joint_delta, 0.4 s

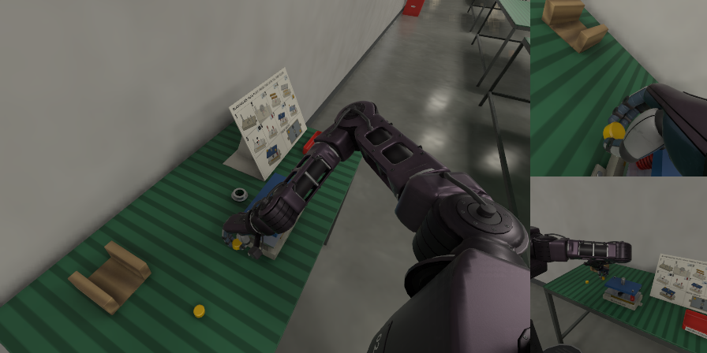R joints 84 61 -119 129 24 -64 95, 427 -194 899, 0 0 -100, 100 -5 0, 17, tips 12 24 104, 20 52 105, 5 54 105, -8 36 47, -18 35 43. Torso joints 713. Base. Camera 231 115 1493, 28 -67 -69, -90 -43 5

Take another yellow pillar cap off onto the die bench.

R386375494379404510598485t502521492i498492497m500488495r500500500l501499501
